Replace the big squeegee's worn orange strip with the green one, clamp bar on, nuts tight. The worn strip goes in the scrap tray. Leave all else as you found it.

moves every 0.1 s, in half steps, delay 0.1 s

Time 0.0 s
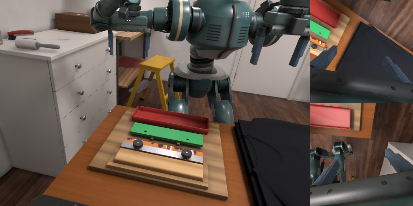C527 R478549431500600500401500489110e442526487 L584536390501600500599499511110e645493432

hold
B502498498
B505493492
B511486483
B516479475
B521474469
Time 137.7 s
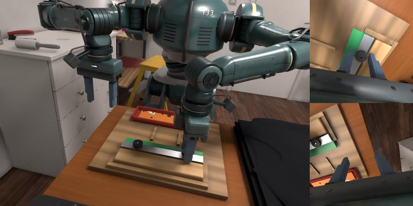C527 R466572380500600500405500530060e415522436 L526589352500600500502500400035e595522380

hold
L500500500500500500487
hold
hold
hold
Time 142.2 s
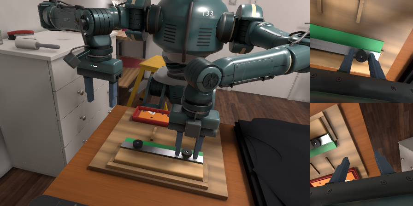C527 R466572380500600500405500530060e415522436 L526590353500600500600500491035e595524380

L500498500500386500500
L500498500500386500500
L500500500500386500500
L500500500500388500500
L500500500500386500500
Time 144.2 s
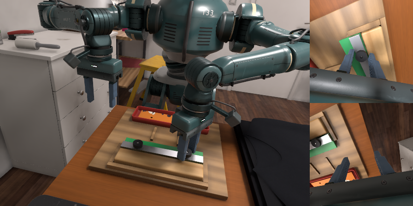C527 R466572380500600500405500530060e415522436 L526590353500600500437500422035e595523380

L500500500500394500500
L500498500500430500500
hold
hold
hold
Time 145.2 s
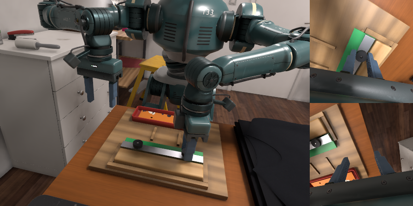C527 R466572380500600500405500530060e415521436 L526589352500600500503500400026e595521380

L500500500500568500500
L500500500500602500500
L500500500500612500500
L500500500500612500500
L500500500500614500500
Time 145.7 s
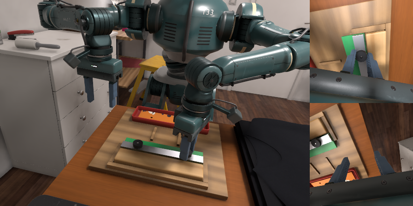C527 R466572380500600500405500530060e415521436 L526589352500600500436500423026e595522380

L500500502500614500500
L500500502500614500500
L500500500500614500500
L500500500500614500500
L500502500498612500500
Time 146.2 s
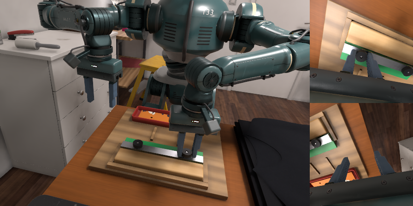C527 R466572380500600500405500530060e415521436 L526589352500600500401500515026e595523380

L500502500500614502500
L500502500500614500500
L500502500500612500500
L500502500500612500500
L500502500500614500500
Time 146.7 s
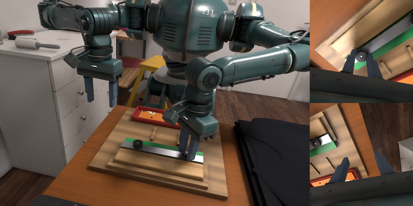C527 R466572380500600500405500530060e415521436 L526589353500600500461500592026e595523380

L500502500500614500500
L500502500500614500500
L500502500500614500500
L500502500500614500500
L500502500500614500500e500494500
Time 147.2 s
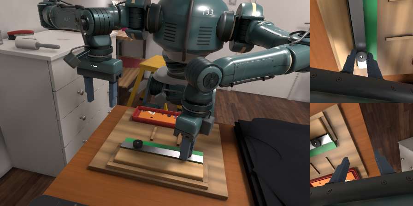C527 R466572380500600500405500530060e415521436 L526590353500600500551500586026e595524380

L500502500500614502500
L500502500500614502500
L500502500500612500500
L500502500498612500500
L500502500498614500500
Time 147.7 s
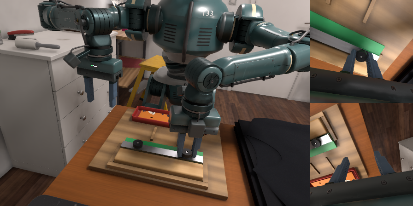C527 R466572380500600500405500531060e415522436 L526590353500600501600500491026e595524380

L500502500500614500500
L500502500500614500500
L500502500500590500500
L500502500500546500500
hold
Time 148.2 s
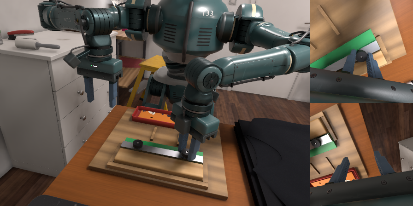C527 R466572380500600500405500530060e415522436 L526590353500600500554500416026e595524380

hold
L500502500500454500510
L500500500500410500509
L500500500500390500500e500492500
L500498500500388500500
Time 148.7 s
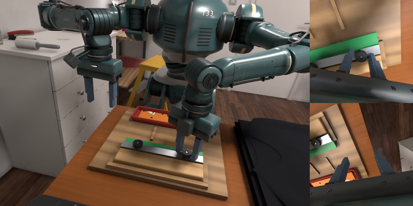C527 R466572380500600500405500530060e415522436 L526590353500600500582500443035e595524380

L498500500500390500500
L498500500502388500500
L500500500502388500500
L500500500500390500500
L500500500500390500500
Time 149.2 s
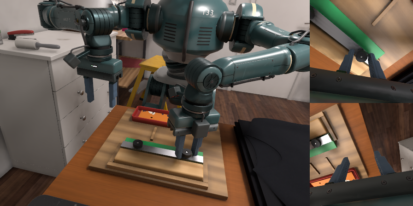C527 R466572380500600500405500530060e415521436 L526590353500600501592500539035e595524380

L500500500500390500500
L500500500500388500500
L500500500500388500500
L500498500500390500500e502492500
L500500500500388500500
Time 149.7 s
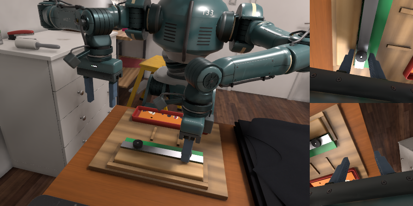C527 R466572380500600500405500530060e415521436 L526590353500600500516500599035e595524380

L500500500500390500500
L500500500500388500500
L500498498500388500500
L500500500500388500500
L500500500502388500500
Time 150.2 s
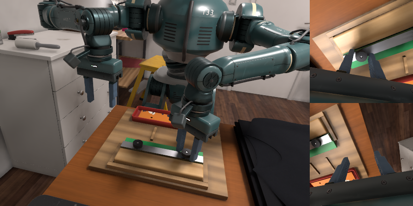C527 R466572380500600500405500530060e415521436 L526589352500600499425500566035e595523380

L500500500502390500500
L500500500500390500500e500494500
L500500500500388500500
L500498500500390500500
L500500500500390500500
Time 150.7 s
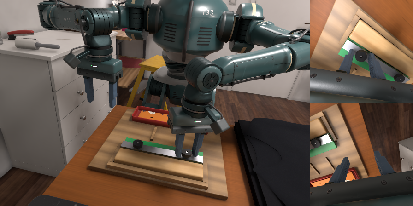C527 R466572380500600500405500530060e415522436 L526590353500600500404500472035e595522380

L500500500500388500500
L500500500500396500500
L500500500500432500500
L500500500
hold
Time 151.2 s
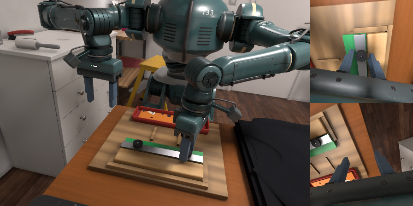C527 R466572380500600500405500530060e415521436 L526589353500600499453499412035e595522380

hold
L500500500502500500487
hold
hold
hold
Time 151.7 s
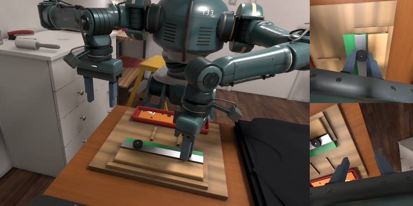C527 R466572380500600500405500530060e415521436 L526589353500600500453500412026e595523380

L500500500500524500500
L500500500498568500500
L500500500498598500500
L500500500500610500500
L500500500500612500500e498494498
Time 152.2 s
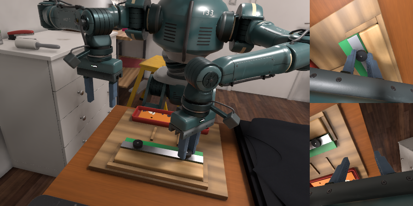C527 R466572380500600500405500530060e415521436 L526589353500600500416500445025e595523380

L500500500500614500500
L500500500498612500500
L500500500500612500500
L500500500500610500500
L500500500500610500500
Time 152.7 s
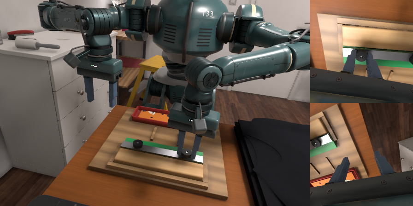C527 R466572380500600500405500531060e415522436 L526590353500600500409500542025e595523380

L500500500500612502500
L500500500500612502500
L500500500500612500500
L500500500500612500500
L500500500500612500500
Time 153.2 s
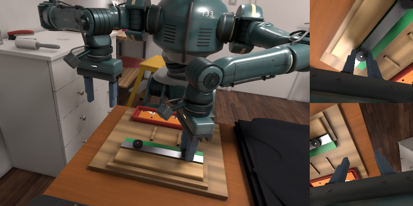C527 R466572380500600500405500530060e415522436 L526590353500600500488500599025e595523380

L500500500500610500500e496496499
L500500500498610500500
L500500500498612500500
L500500500500612500500
L500500500500612500500
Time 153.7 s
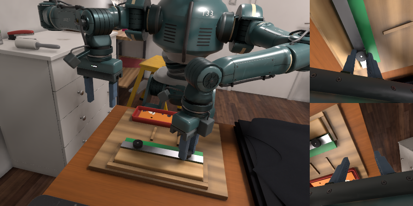C527 R466572380500600500405500530060e415522436 L526590352500600500577500564025e595523380

L500500500500614500500
L500500500500612500500
L500502500500610500500
L500502500500610500500
L500502500500610500500
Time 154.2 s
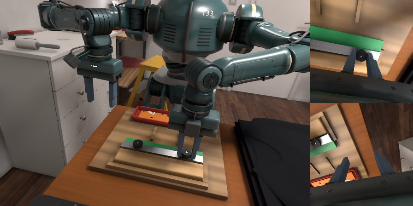C527 R466572380500600500405500530060e415522436 L526590352500600500595500468025e595524380

L500502500500612500500
L500502500500588500500
L500502500500544500500
hold
hold
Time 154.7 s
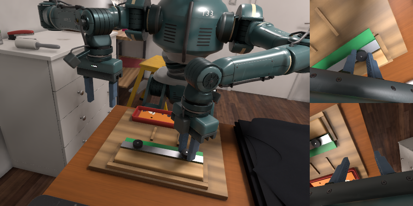C527 R466572380500600500405500530060e415522436 L526590352500600500552500415025e595524380

L500500500500456500510e500492500
L500500500500410500500
L500500500500390500500
L500502500500390500500
L500500500500388500500
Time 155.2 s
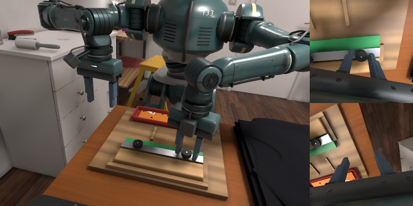C527 R466572380500600500405500530060e415522436 L526590353500600500591500460035e595524380

L500500500502388500500
L500500500502388500500
L500500500500390500500
L500500500500390500500
L500500500500390500500
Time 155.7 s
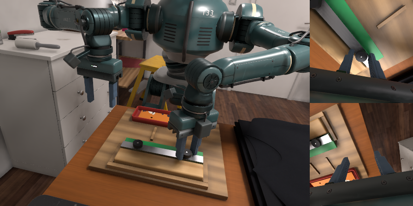C527 R466572380500600500405500530060e415522436 L526590353500600500583500556035e595524380

L500500500500388500500e502492500
L500500500500388500500
L500498500500388500500
L500500500500388500500
L500500500500388500500
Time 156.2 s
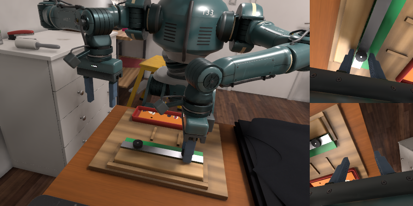C527 R466572380500600500405500530060e415521436 L526590353500600500507500600035e595523380

L500500500500388500500
L500500500500390500500
L500500500502390500500
L500500500502390500500
Re498500500 L500500500500388500500e498492500
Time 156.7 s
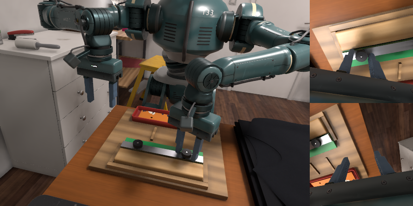C527 R466572380500600500405500530060e415521436 L526590353500600500419500559035e595523380

L500500500500388500500
L500498500500390500500
L500500500500388500500
L500500500500388500500
L500500500500388500500
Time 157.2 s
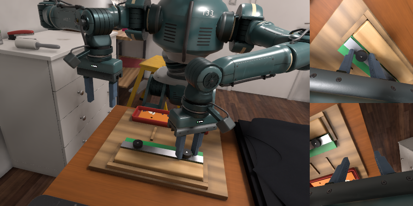C527 R466572380500600500405500530060e415521436 L526590353500600499411500454035e595522380

L500500500502396500500
L500500500502434500500
L500500500500476500500
hold
L500500500500500500500
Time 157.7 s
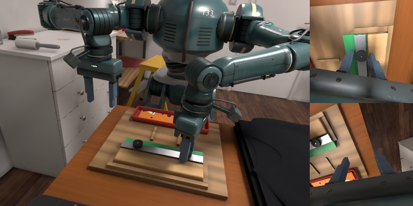C527 R466572380500600500405500531060e415521436 L526590353500600500452500412035e595523380

L500500500500500500481
hold
hold
hold
L500500500500508500500
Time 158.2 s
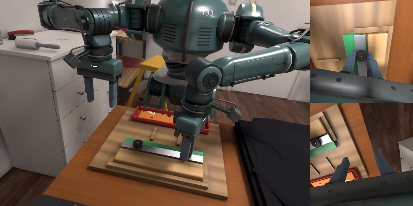C527 R466572380500600500405500530060e415521436 L526590353500600500452500412026e595523380

L500500500500546500500
L500500500500588500500
L500500500500612500500
L500500500500614500500
L500500500498616500500
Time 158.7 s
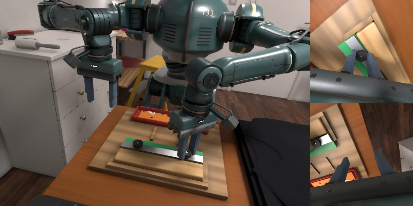C527 R466572380500600500405500530060e415521436 L526590353500600500409500458026e595523380

L500500500498616500500
L500500500498618500500e500494500
L500500500500616500500
L500500500500614500500
L498500500500616500500
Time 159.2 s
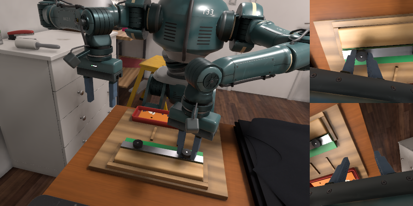C527 R466572380500600500405500530060e415521436 L526590353500600500418500557026e595523380

L498500500498616502500
L500500500498616502500
L500500500500616502500
L500500500500614500500
L500500500500594500500
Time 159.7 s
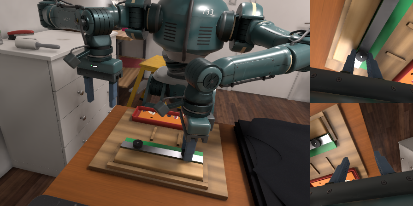C527 R466572380500600500405500530060e415521436 L526590353500600500508500600026e595523380

L500500500500570500500
L500500500500560500500
L500500500500558502500
L500500502500546502500
L500500500500484500500
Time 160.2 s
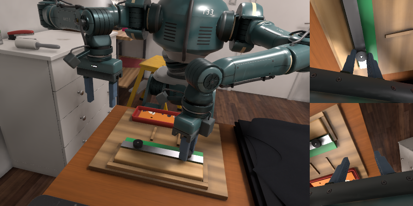C527 R466572380500600500405500530060e415521436 L526590352499600500563500578026e595524380

hold
hold
hold
L500500498500498498500
L500500498500498498534
hold
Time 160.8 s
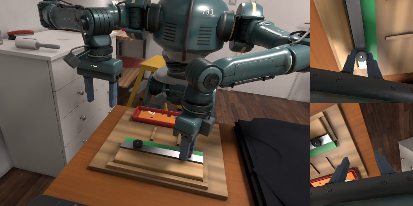C527 R466572380500600500405500530060e415521436 L526590353500600500555500584026e595524380

hold
L500500502
hold
hold
hold
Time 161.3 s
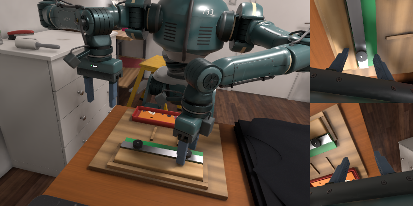C527 R466572380500600500405500530060e415521436 L526590352500600500554500584060e595524380

hold
L500490500
L500470500
L514452503
L545448511
L574452517
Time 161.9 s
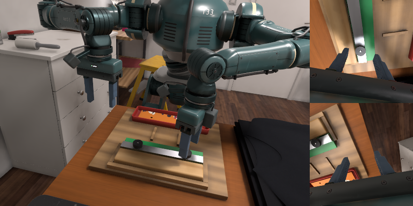C527 R466572380500600500405500530060e415521436 L528583353500600500554500584060e596521380

L593464522500500498500
L599472524
L601474524
L593476522500500500500
L574482519
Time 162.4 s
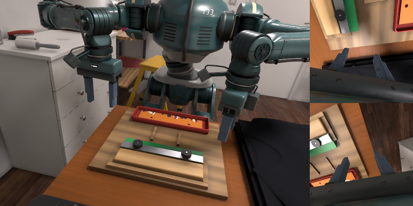C527 R466572380500600500405500530060e415521436 L553574359501600500554500584060e619516386

L549488512
L524494505
hold
hold
hold
